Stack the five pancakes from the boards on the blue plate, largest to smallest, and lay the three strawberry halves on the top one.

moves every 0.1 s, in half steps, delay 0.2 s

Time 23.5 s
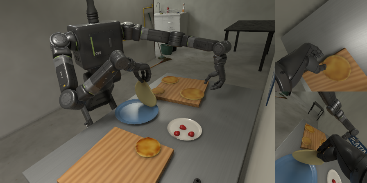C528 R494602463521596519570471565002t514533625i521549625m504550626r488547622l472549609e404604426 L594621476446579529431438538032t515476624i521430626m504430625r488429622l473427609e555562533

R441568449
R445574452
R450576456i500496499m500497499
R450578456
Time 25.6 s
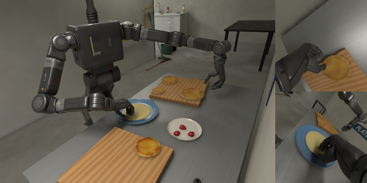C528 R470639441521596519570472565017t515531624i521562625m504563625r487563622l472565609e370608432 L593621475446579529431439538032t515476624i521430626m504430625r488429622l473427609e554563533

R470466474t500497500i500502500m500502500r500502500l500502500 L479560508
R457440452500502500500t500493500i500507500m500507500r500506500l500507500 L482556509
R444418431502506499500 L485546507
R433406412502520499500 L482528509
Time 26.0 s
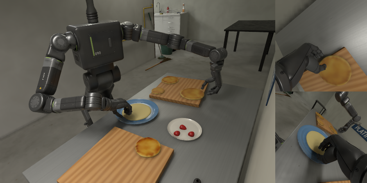C528 R465634436521596519571472565021t515529624i521565625m504565625r487566622l472567609e366604429 L589633477446579530431438538032t515476624i521430626m504430625r488429622l473427609e553569536

R427404399500536500500 L477510512t500498500i500503500m500501500r500502500l500502500
R425408396500550500500 L483500510i500502500m499500500r500503500l500503500
R427416395500562500500e415440507 L493498504t500498500m500501500r500505500l500505500
R429442395501568502500 L502498499t500497500i500501500m500503500l500503500
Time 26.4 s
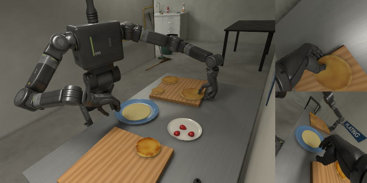C528 R451614416525596514582471550032t515523624i521571625m504571625r487570622l472573609e350592425 L586639479446579530431439538030t515476624i521431626m504430625r488430622l472428609e553571540

R432468396501568502500 L503498498t500495500m500505500r500504500l500504500
R435486401500564500500 L503496498r500504500l500504500
R441496410500560500500 L503494498t500495500m500505500r500505500l500505500
R456500431498546501500 L504494500t500495500m500505500r500504500l500504500
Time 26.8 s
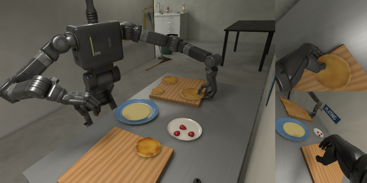C528 R436603393529596502596471505033t515523624i521571625m504571625r487570622l472573609e335580429 L586639479446579530431439538024t515472624i521432626m504434625r488435622l472433609e553571539

R473500456498530501500 L504494500t500495500m500505500r500504500l500504500
R487500478500516500500 L502492499t500495500m501500500r500504500l500504500
L500490500t500498499i500503499m500501499r500502500l500502500
L499490503t500498499r500501500
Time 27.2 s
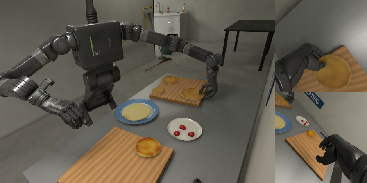C528 R428603380528596493593471477033t515523624i521571625m504571625r487570622l472573609e330577432 L587638478446579529431439538017t515467625i521432626m504439625r488440622l472439609e553570538

Li500503500m500502500
R499498503
hold
hold
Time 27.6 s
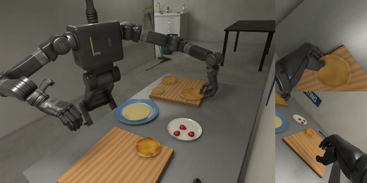C528 R427603379528596493593471475033t515523624i521571625m504571625r487570622l472573609e330577432 L587637478446579529431439538012t515465624i521435625m504439625r488442622l472440609e553570538

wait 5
L497500502
Lt500502500m500499500r500498500l500498500
Lt500505501m500498500r500495500l500495500
Lt500506501m500497500r500494500l500494500
L499498503
L501498502t500502500
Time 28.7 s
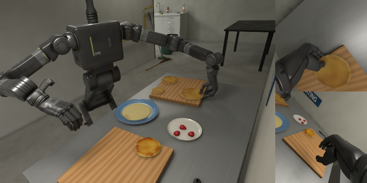C528 R427603379528596493593471476033t515523624i521571625m504571625r487570622l472573609e330577432 L586637478446579530431439538016t515468624i521436625m504437625r488439622l472437609e553570538

Lt500494500i500505500m500505500r500506500l500505500
Lr500506500
Lt500494500i500506500m500505500r500506500l500505500
Lt500494500i500506500m500500499r500506500l500505500
